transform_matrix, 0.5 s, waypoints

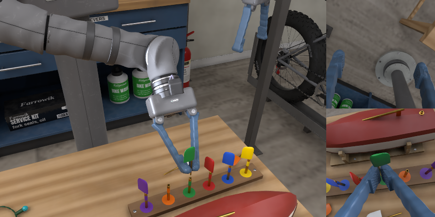R 715 -32 87, 68 -16 -72, -23 -97 0, 2. L 506 379 194, 0 0 -100, 15 -99 0, 124. Camera 1018 -319 532, -66 48 -58, 59 81 0
right matrix: 0.696 -0.234 0.679 0.715 -0.171 -0.972 -0.161 -0.032 0.698 -0.004 -0.716 0.087; gripper: 0.002
left matrix: 0.988 0.154 0.005 0.506 0.154 -0.988 0.001 0.379 0.005 0.000 -1.000 0.194; gripper: 0.124

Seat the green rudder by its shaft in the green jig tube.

right matrix: 0.701 -0.235 0.674 0.716 -0.174 -0.972 -0.157 -0.033 0.692 -0.007 -0.722 0.077; gripper: 0.000
